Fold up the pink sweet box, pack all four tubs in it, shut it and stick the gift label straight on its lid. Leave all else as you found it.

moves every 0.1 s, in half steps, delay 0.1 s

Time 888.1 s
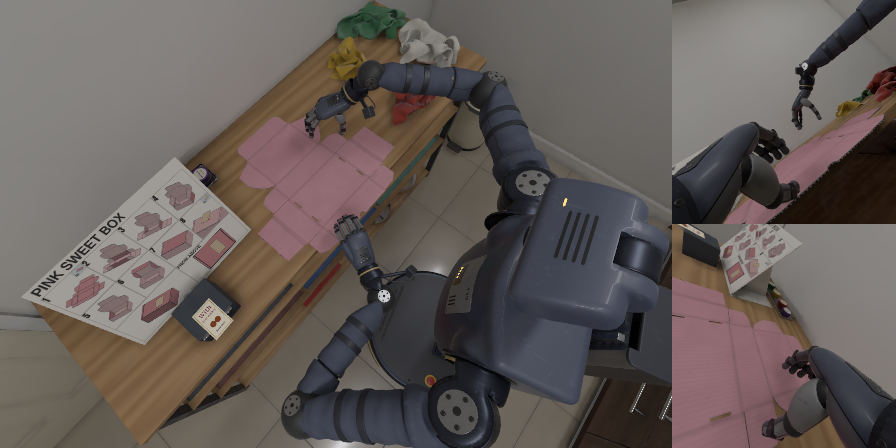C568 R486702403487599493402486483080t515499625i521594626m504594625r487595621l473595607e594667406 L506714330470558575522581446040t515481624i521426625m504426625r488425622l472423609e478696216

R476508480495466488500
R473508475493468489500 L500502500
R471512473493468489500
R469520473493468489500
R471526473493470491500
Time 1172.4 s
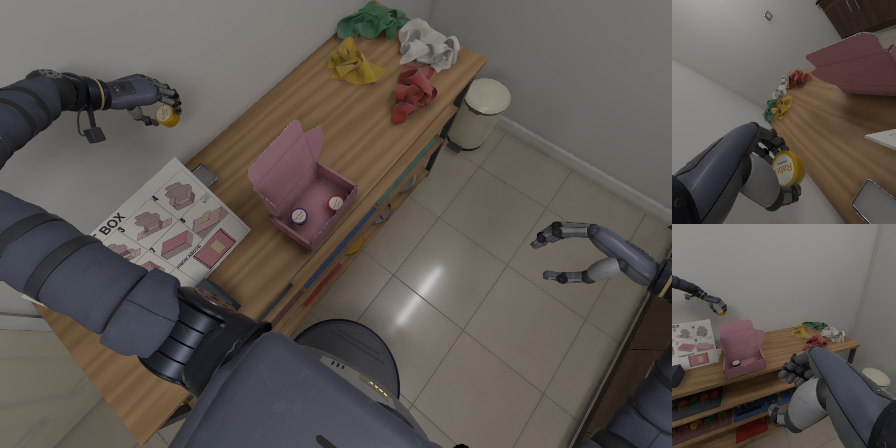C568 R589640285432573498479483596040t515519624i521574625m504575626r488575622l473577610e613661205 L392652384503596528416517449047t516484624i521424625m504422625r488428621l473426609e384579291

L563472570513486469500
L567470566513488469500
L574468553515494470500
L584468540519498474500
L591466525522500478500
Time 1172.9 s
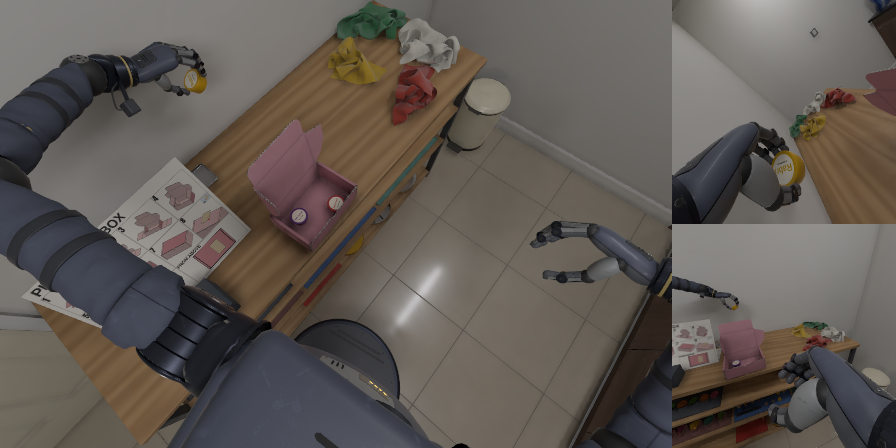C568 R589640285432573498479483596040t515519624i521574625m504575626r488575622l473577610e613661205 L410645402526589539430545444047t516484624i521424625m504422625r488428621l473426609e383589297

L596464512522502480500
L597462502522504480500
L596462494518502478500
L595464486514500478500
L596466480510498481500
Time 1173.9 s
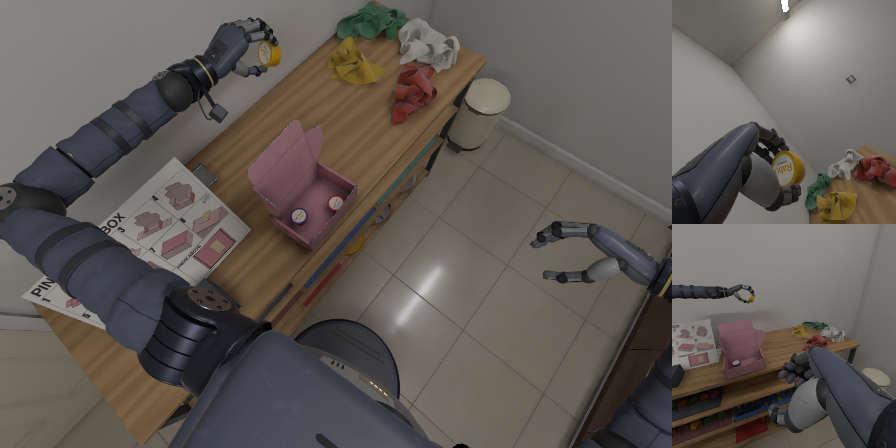C568 R589640285432573498478483596040t515519624i521574625m504575626r488575622l473577610e613661205 L459627399551564557452577457047t516484624i521424625m504422625r488428621l473426609e379608297

L521500486498498496500
L523500486
L523498486498500498500
L522498484498500498500
L522500484496500498500
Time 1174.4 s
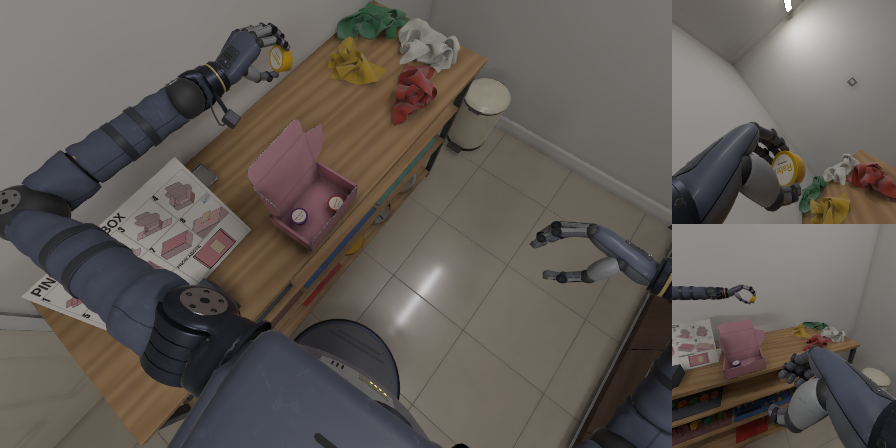C568 R589640285432573498478483596040t515519624i521574625m504575626r488575622l473577610e613661205 L466627395552564556454577455047t516484624i521424625m504422625r488428621l473426609e379610297

Re498500500 L518502484e500512500
L515504486498500498500e500510498
L514500484498500498500e500506500
L516502484496500500500e500502500
L514504484496498500500e500500500
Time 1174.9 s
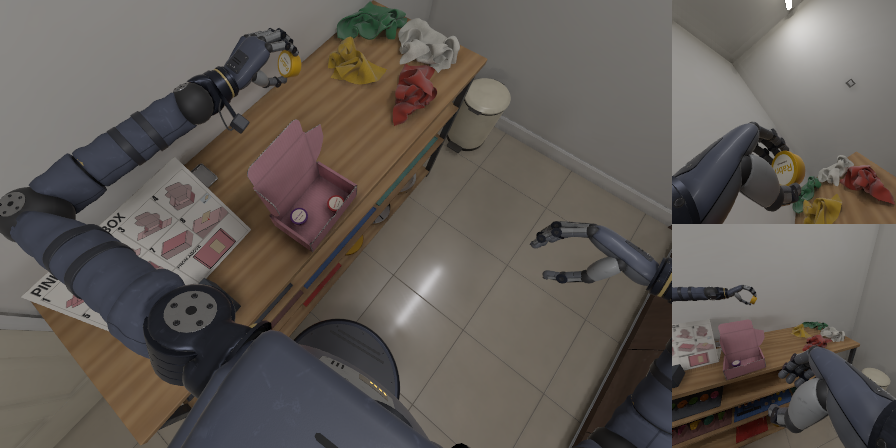C568 R589640285432573498479483596040t515519624i521574625m504575626r488575622l473577610e613661205 L470628391553565554455576453047t516484624i521424625m504422625r488428621l473426609e379612297

L513502487e500502500
L513502487498500500500
L511502487496500500500
L513502487
L513502487498500500500
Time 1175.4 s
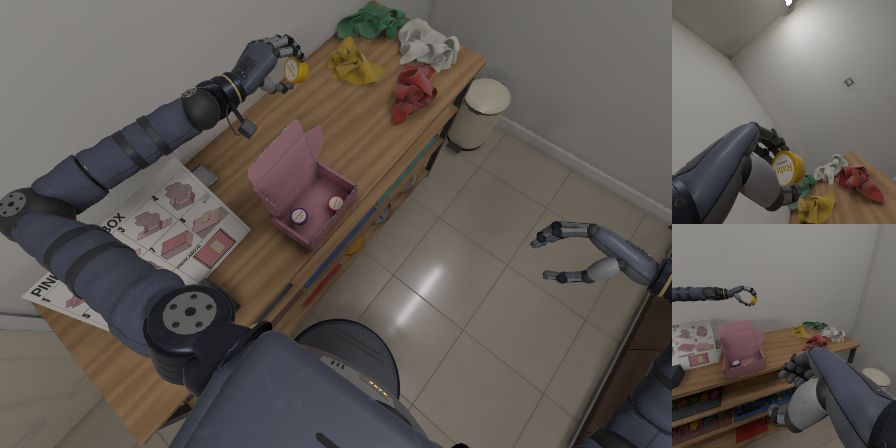C568 R589640285432573498478483596040t515519624i521574625m504575626r488575622l473577610e613661205 L474629388552567553455574450047t516484624i521424625m504422625r488428621l473426609e379612297

L523506473494502501500
L539516446486504505500
L549528425481504510500
L550536415479504514500
L542544417480502518500
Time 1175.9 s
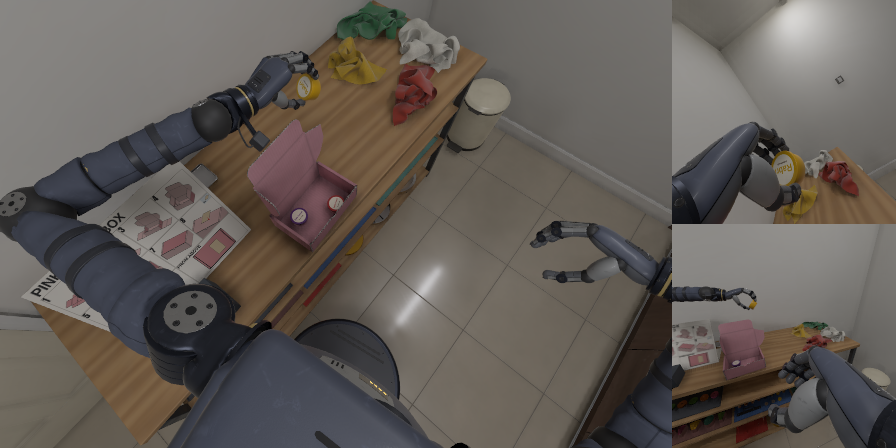C568 R589640286432573498478483596040t515519624i521574625m504575626r488575622l473577610e613661205 L482633377551573545452568444047t516484624i521424625m504422625r488428621l473426609e379612297

L531558427478498524500
L522570437479494528500t502486498i499507499m500506499e515512525
Re500496496 L517574446481492528500e521506528
L511574451483492528500
L509578449481490530500
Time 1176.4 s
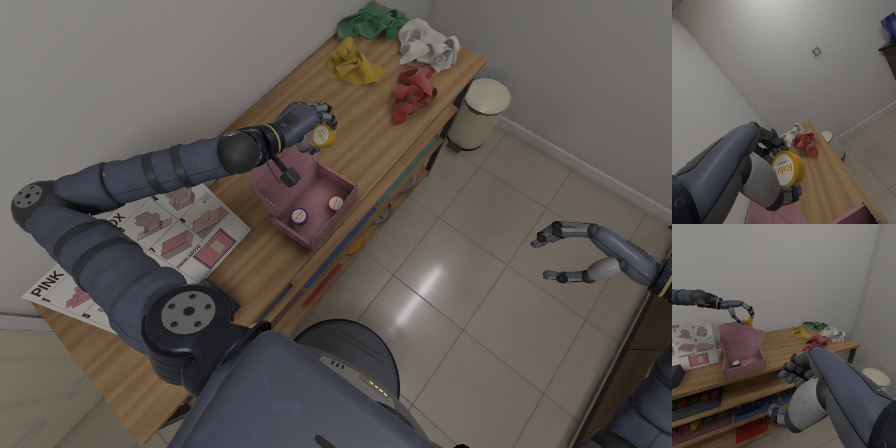C568 R589640285432573498479483596040t515519624i521574625m504575626r488575622l473577610e613660205 L489649358533589531442545432047t517485624i521424625m504422625r488428621l473426609e382614302

L505578453481490530500
L498576462481490530500
L494576464481490530500t499486498
L493576467481490530500
L489578467483492528500e535522531
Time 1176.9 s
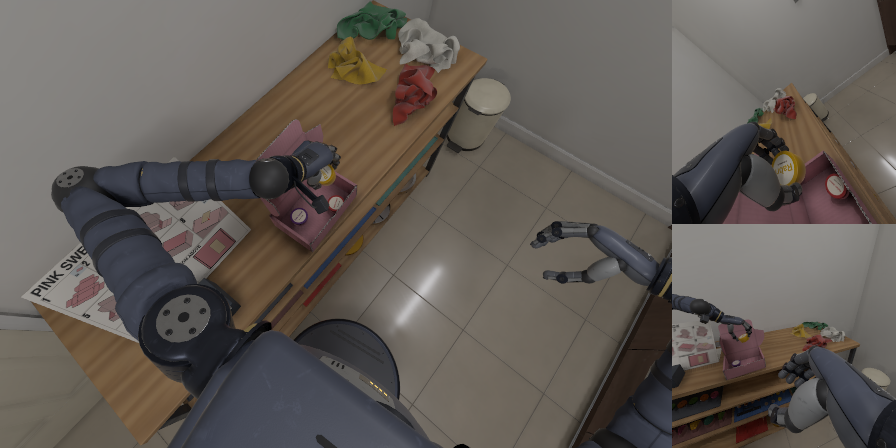C568 R589640285432573498479483596040t515519624i521574625m504575626r488575622l473577610e613661205 L488670346504599516441516421047t517484624i521424625m504422625r488428621l473426609e391620311

L484584465485492526500e533522525
L478588464488492519500e522524514
L470592463493496513500
L471574471
L484538484498500500500
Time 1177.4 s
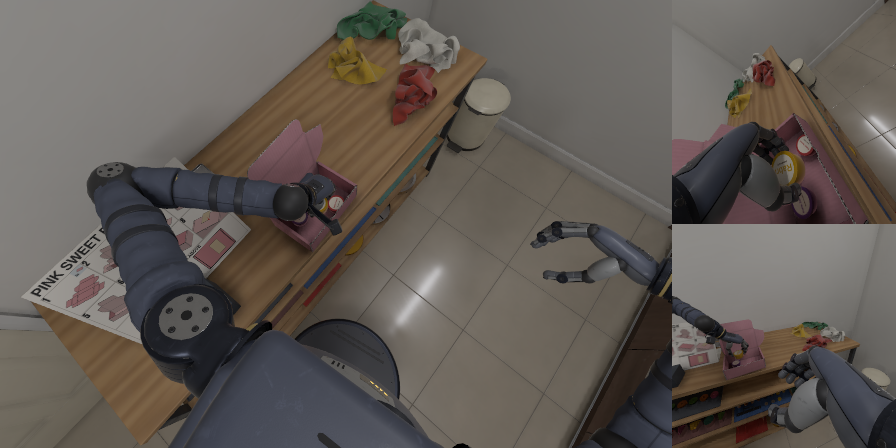C568 R590640285432573498479483596040t515519624i521574625m504575626r488575622l473577610e614661205 L483693336484599504445494417047t516484624i521424625m504422625r488428621l473426609e397627316

hold
hold
hold
hold
L488526485
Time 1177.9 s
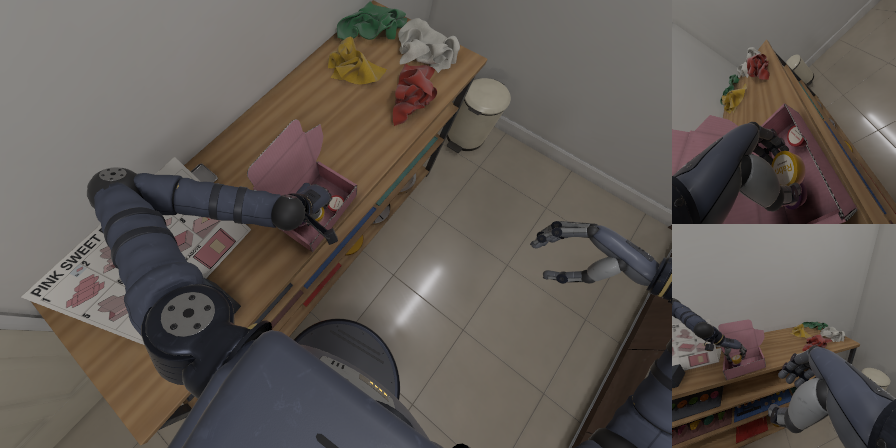C568 R589640285432573498479483596040t515519624i521574625m504575626r488575622l473577610e614661205 L481698334484599503445493417047t516484624i521424625m504422625r488428621l473426609e396628315

L479554474
L484566478
L493564493
L500558500
L502546500
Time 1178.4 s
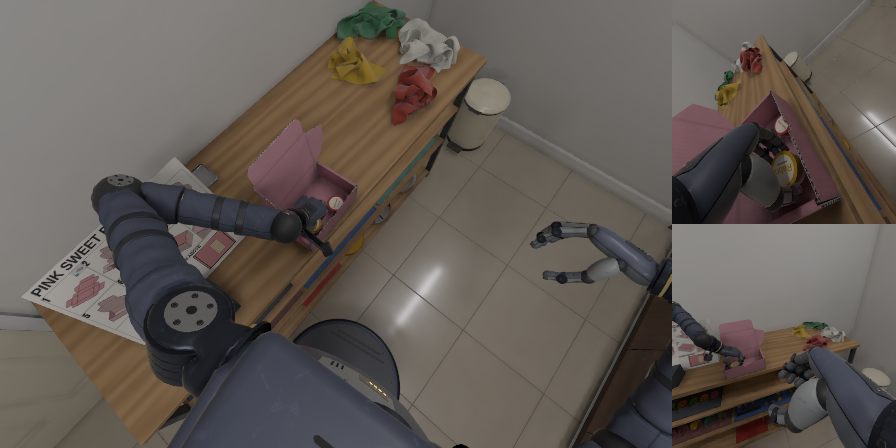C568 R589640285432573498478483596040t515519624i521574625m504575626r488575622l473577610e614661205 L478711330484599503445493417047t516484624i521424625m504422625r488428621l473426609e396632314

L500526498
hold
hold
hold
hold
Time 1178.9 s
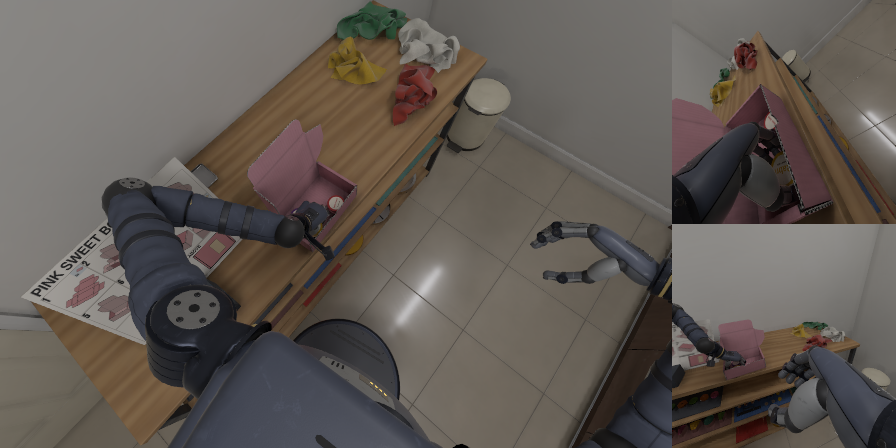C568 R589640285432573498479483596040t515519624i521574625m504575626r488575622l473577610e614661205 L478717330484599503445493417046t516484624i521424625m504422625r488428621l473426609e398635314

hold
Lt500493499i500504499m500503499
Lt500499500i500500501m500501500
L500500502t500502500i500498500m500499500r500498500l500498500
Lt500503500i500497500m500497500r500497500l500497500
L500500500t500504500i500496500m500496500r500495500l500495500
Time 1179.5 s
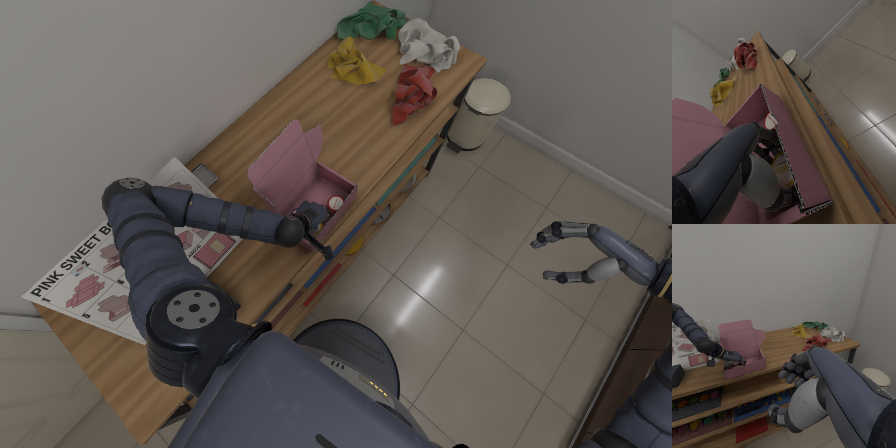C568 R589640285432573498479483596040t515519624i521574625m504575626r488575622l473577610e614661205 L478717330484599503445493417050t516486624i521422626m504421626r488427621l473425609e397635314

Lt500507500i500493500m500493500r500488500l500489500
Lt500505500i500494500l500491500
Lt499503500r500492500
Lr500497500l500497500
hold
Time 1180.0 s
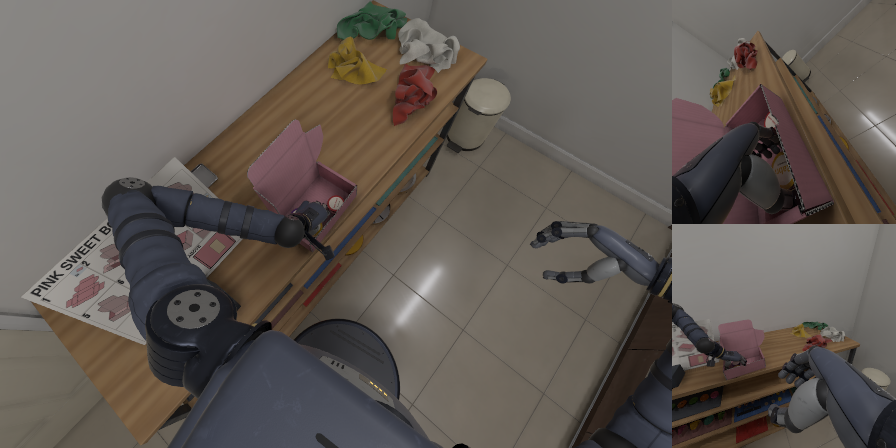C568 R589640285432573498479483596040t515519624i521574625m504575626r488575622l473577610e614661205 L478717330484599503445493417062t516491624i521415625m503414625r488415621l473414609e397635314

hold
L500498500t499501500
L500488500t499502500
L500472500
L500462498
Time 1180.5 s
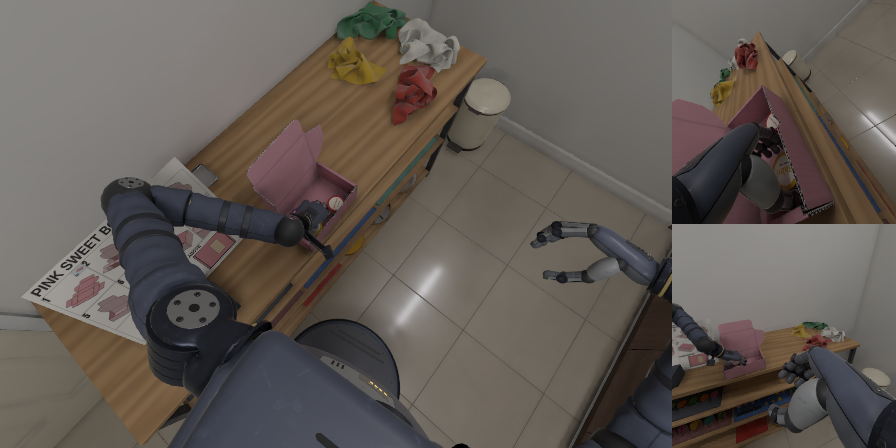C568 R589640285432573498479483596040t515519624i521574625m504575626r488575622l473577610e614661205 L478715331484599503445493417063t515492624i521415625m503414625r488414621l473412610e397635314

L500458498t500501500
L509460513504500498500
L530468535507500491500e511490513
L546480554511500487500t500499500
L551492563512500483500
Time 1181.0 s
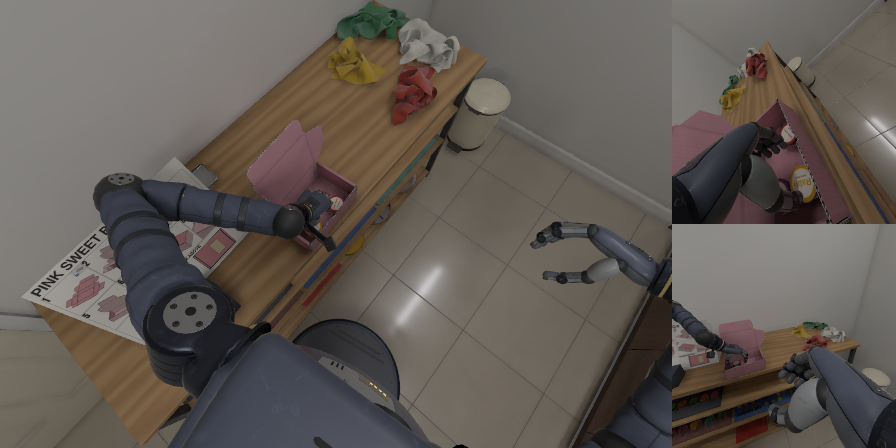C568 R589640285432573498479483596040t515519624i521574625m504575626r488575622l473577610e614661205 L482706335488599507445499417064t514493624i521415625m504414625r488414621l473412610e397631314

L548504561510500481500
L542516558508500477500
L533518543506500479500
L514512521
hold
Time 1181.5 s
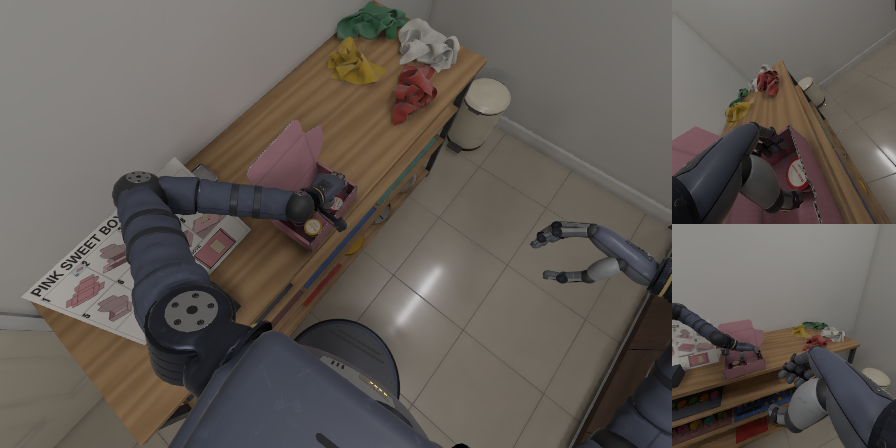C568 R589640285432573498479483596040t515519624i521574625m504575626r488575622l473577610e614661205 L494708350504599514446514417063t515492624i521415625m504414625r488414621l473412610e402635317

hold
hold
L500512498i500499500r500499500l500499500
L500524498
L500528498
L500528500
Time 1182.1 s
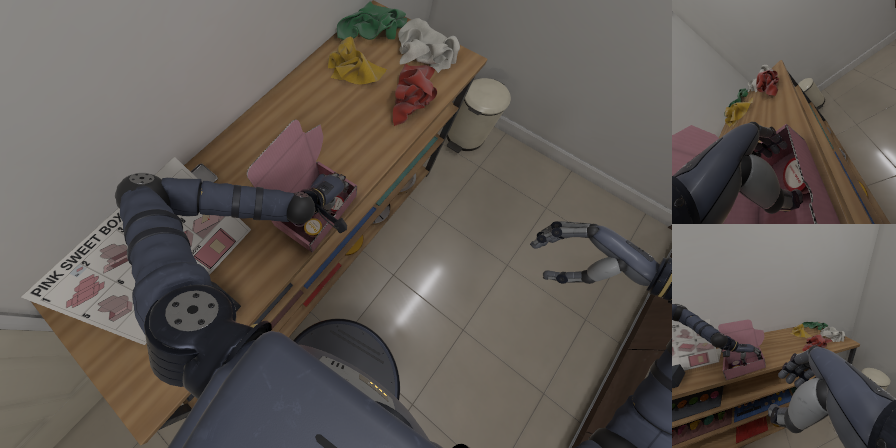C568 R589640285432573498479483596040t515519624i521574625m504575626r488575622l473577610e614661205 L494711349505599514446514417064t515492624i521414625m504414625r488414621l473411609e402637317

L500528500
L500526498
L500516498
hold
hold
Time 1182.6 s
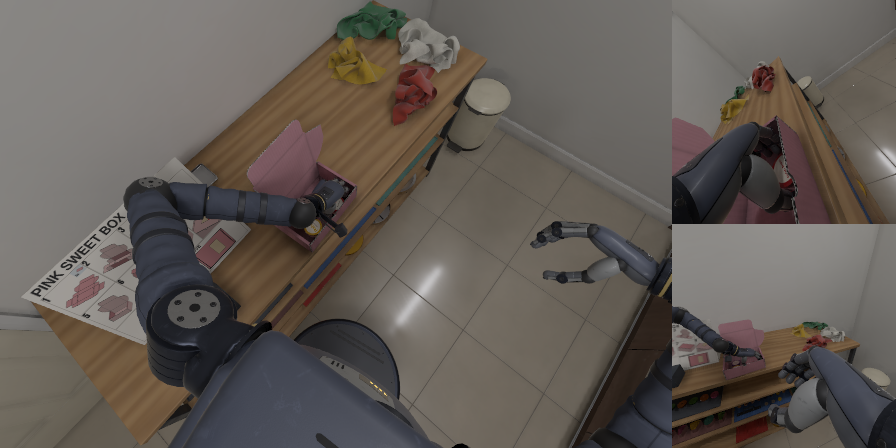C568 R589640285432573498479483596040t515519624i521574625m504575626r488575622l473577610e614661205 L494717349505599514446514417064t515492624i521414625m504414625r488413621l473411609e404640317

hold
Lt500491500i500508500m500509500r500509500l500506500
Lt500498500i500501500m500501500r500506500
Lt501493500i500503500m500502500r500506500l499506500
Lt501488499i500506499m501503499r500504500l499505499
L500500500t501484498i500509499m501505499
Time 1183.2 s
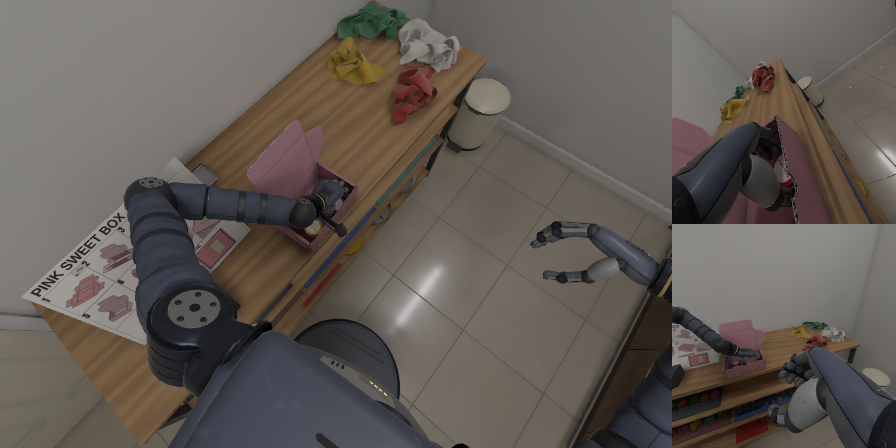C568 R589640285432573498479483596040t515519624i521574625m504575626r488575622l473577610e614661205 L494717349505599514446514417055t515487624i521417626m504417626r488420621l473418610e404640317

Lt501486498i500508499m500506499r500504500l500503500
Lt501487498i500509499m500506499r500504500l500503500
hold
hold
L500500500
L498498502
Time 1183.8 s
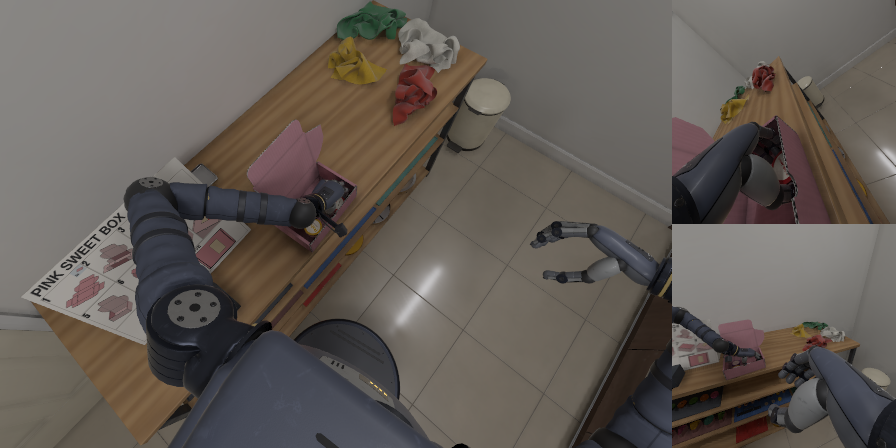C568 R589640285432573498479483596040t515519624i521574625m504575626r488575622l473577610e614661205 L494717349505599514446514417047t515482624i522420625m504420625r488426621l472424609e404640317

L496494504
L490494505
L485498508e490484499
L484502506
L492506503
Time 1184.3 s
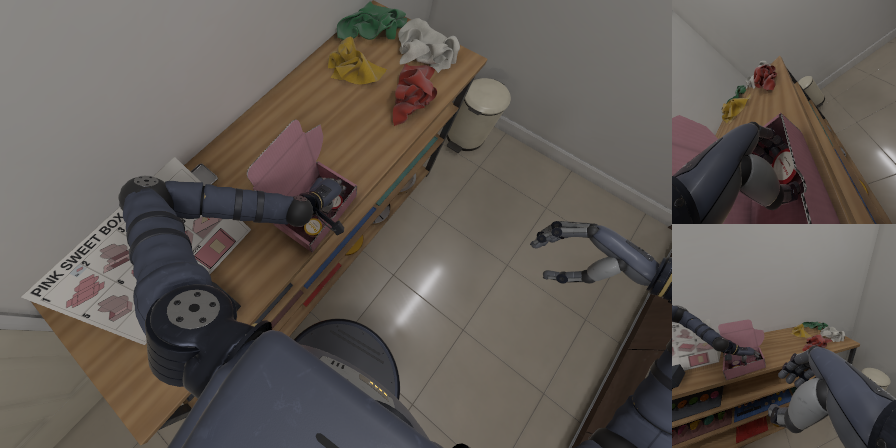C568 R589640285432573498478483596040t515519624i521574625m504575626r488575622l473577610e614661205 L491717351505599514446514417047t515482624i522420625m504420625r488426621l472424609e403639316

L498506500
L500502500
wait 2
Lt500493499i499504500m500503500
Lt500501500i500501500m500501500
Lt500502500i500498500m500498500r500498500l500498500
Lt500503500i500497500m500497500r500497500l500497500
Lt500503500i500496500m500496500r500495500l500495500
Lt500509500i500493500m500492500r500488500l500489500
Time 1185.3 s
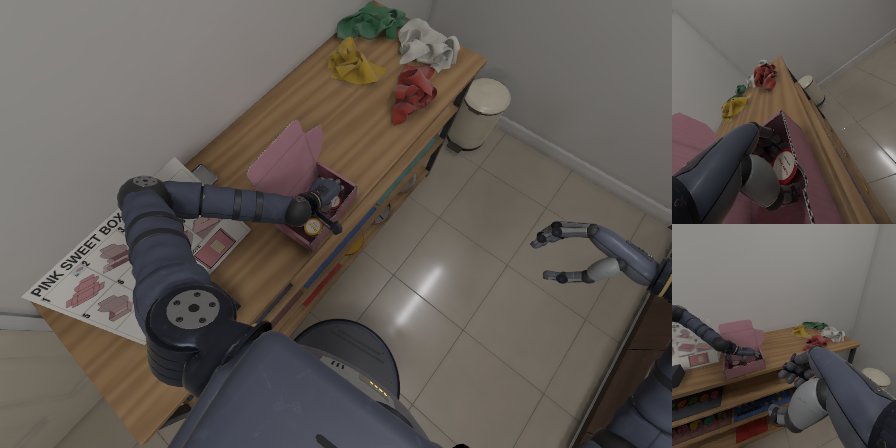C568 R589640285432573498479483596040t515519624i521574625m504575626r488575622l473577610e613661205 L491718351505599514446514417052t515485624i521418625m504418625r488424621l472422609e402638316

Lt500509500i500495500m500495500r500488500
hold
Ll501499500
hold
Lt500501500
Ll500499500
L500498500
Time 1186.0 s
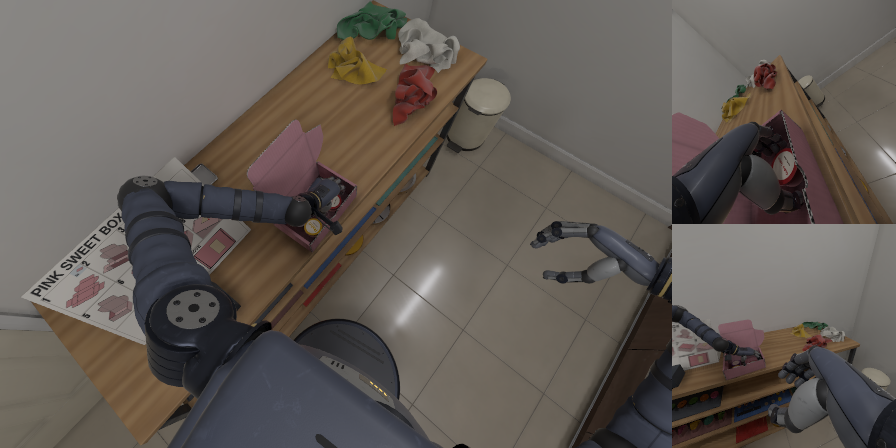C568 R589640285432573498479483596040t515519624i521574625m504575626r488575622l473577610e613661205 L491718351505599514446514417068t515495624i521412625m504412625r488412621l473411609e402638316

Ll499498500
L500490500
L500474500
L500462500
L498458500
L502444500496500504500
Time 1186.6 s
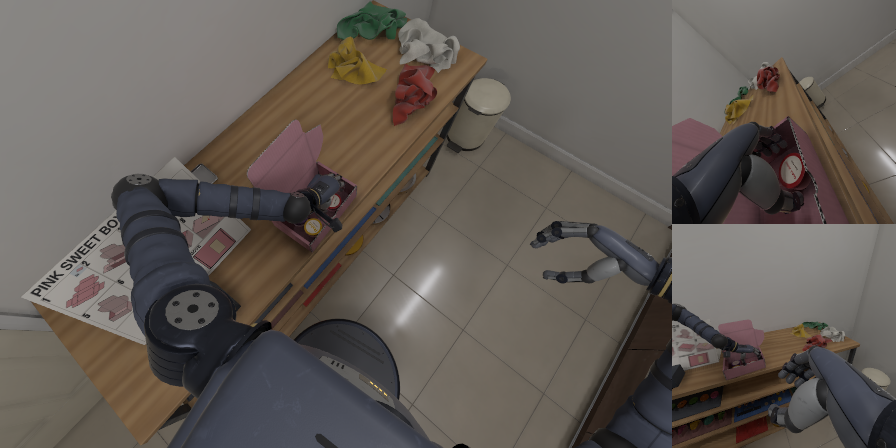C568 R589640285432573498478483596040t515519624i521574625m504575626r488575622l473577610e613661205 L491712351505599514446514417068t515495624i521412625m504412625r488412621l473411609e401636316

L508418501493500511500
L514400501492502517500
L518396500490502521500e525462528
L516396502495504515500e518460522
L511396507504508498500e490462501
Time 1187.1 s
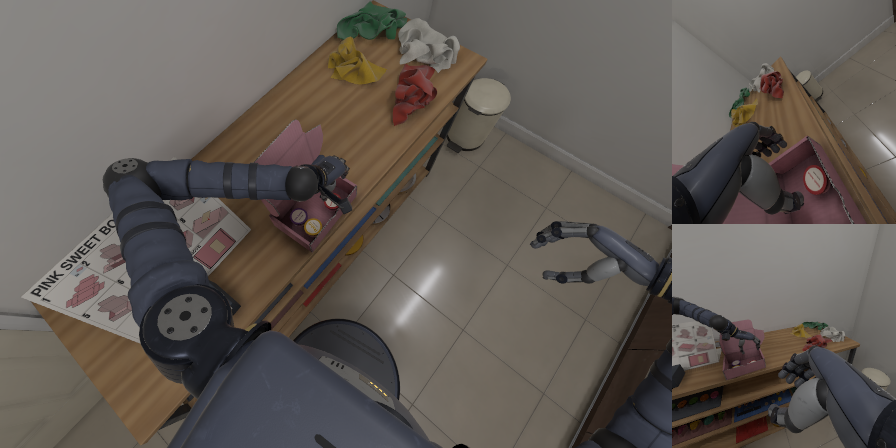C568 R589640285432573498479483596040t515519624i521574625m504575626r488575622l473577610e613661205 L493688351493599508444503417068t515495624i521412625m504412625r488411621l473411609e402628320

L503404510512510483500e466466481
L497412512517510474500
L493418515519510472500
L492422519519510470500
L487424525517510470500
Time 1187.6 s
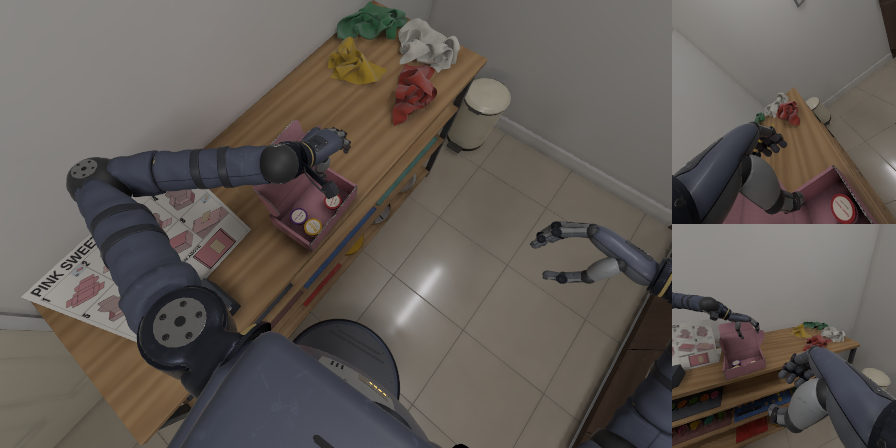C568 R589640285432573498478483596040t515519624i521574625m504575626r488575622l473577610e614661205 L494664355512597521440524424068t515495624i521412625m504412625r488411621l473411609e394619315

L483424528517510470500
L477422532519510470500
L472424537519510470500
L466430546519508472500
L462436558521504472500
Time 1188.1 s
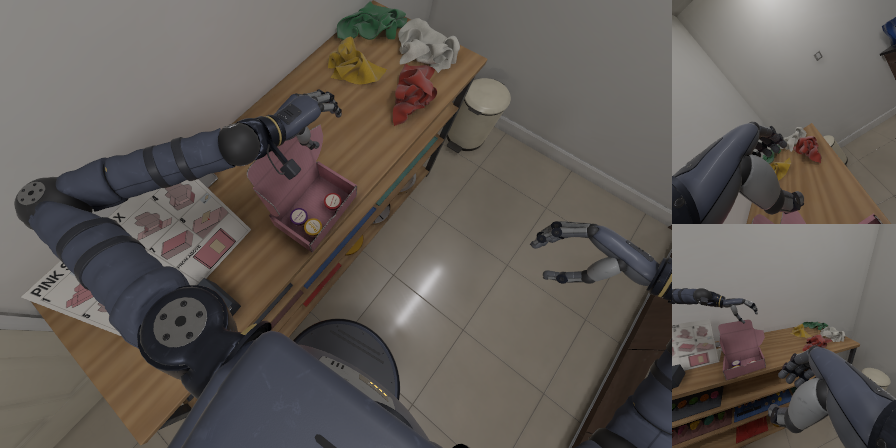C568 R589640285432573498479483596040t515519624i521574625m504575626r488575622l473577610e614661205 L489643364539585535444552436068t515495624i521412625m504412625r488411621l473411609e383614302

L457448573522500476500
L452460583522496482500
L444468584521496488500
L436474581519498492500
L427478576520498496500
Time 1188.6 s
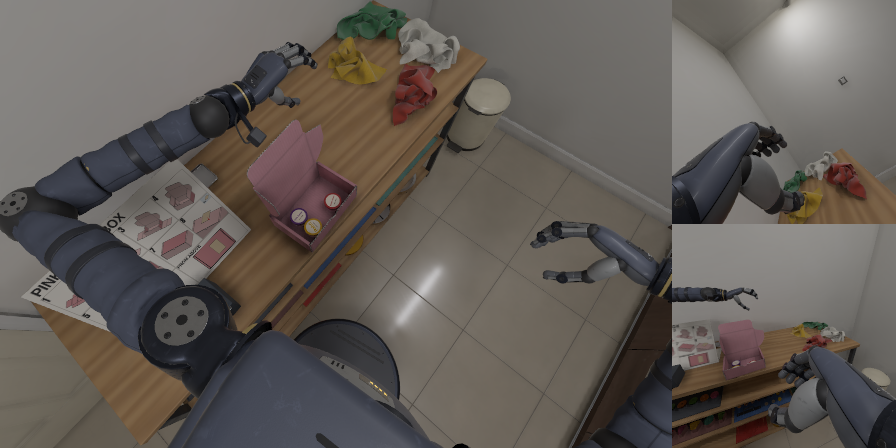C568 R589640285432573498479483596040t515519624i521574625m504575626r488575622l473577610e614661205 L477631384552569550454572448068t515495624i521412625m504412625r488411621l473411609e379612297

L421486570518500500500
L412494561513502507500
L407504554507502511500
L404518544502502516500
L403524534500504518500
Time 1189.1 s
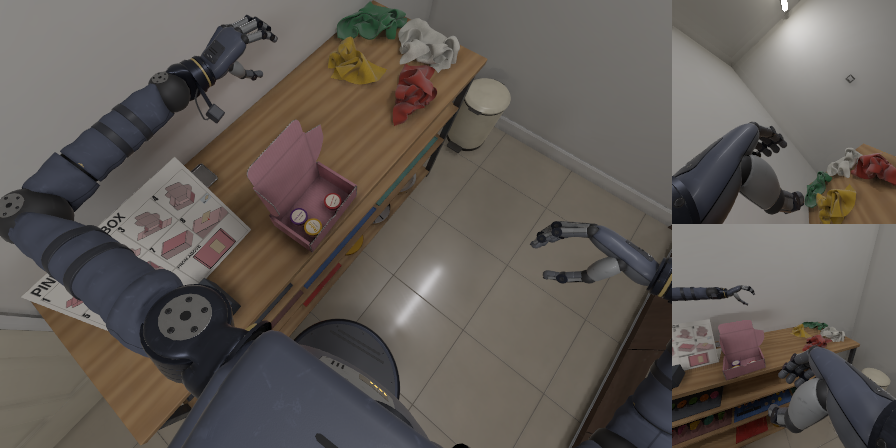C568 R589640285432573498479483596040t515519624i521574625m504575626r488575622l473577610e614661205 L454629401550565557450576458068t515495624i521412625m504412625r488411621l473411609e378612296

L402530524494502521500
L403534516488500521500
L404538508484500520500
L404538502482498520500
L401536498480496520500
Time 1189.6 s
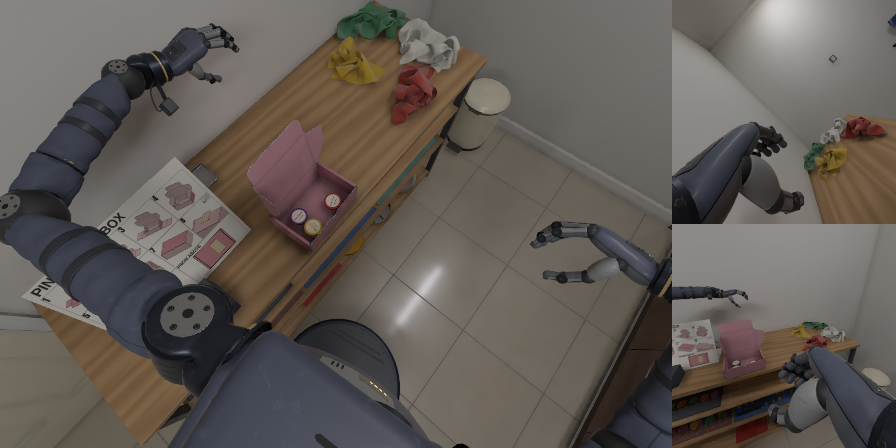C568 R589640285432573498479483596040t515519624i521574625m504575626r488575622l473577610e614661205 L427639406538578549437561452068t515495624i521412625m504412625r488411621l473411609e378611295

L401532492478494520500
L423524490482494516500
L463510494
L492502499
hold
